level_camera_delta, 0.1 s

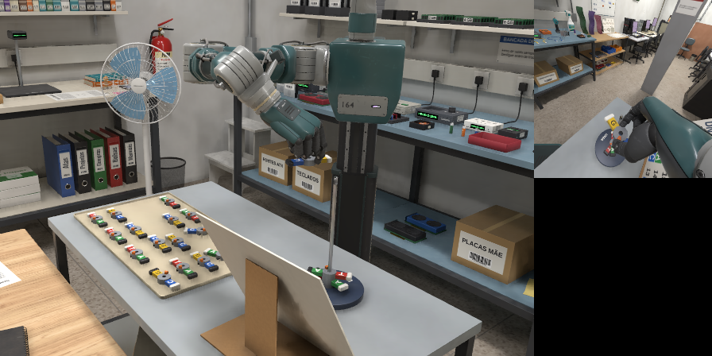R 91 312 1024, 24 91 34, 82 -1 -57, 14, tips 15 26 124, 15 64 125, 6 45 62, -10 43 56, -22 42 51. Base. Camera 1457, 1 33 94, 100 -2 0

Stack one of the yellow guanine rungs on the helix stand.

R539494466500500500486t501513497i502487496m500500500r500499500l501500500 B500500500
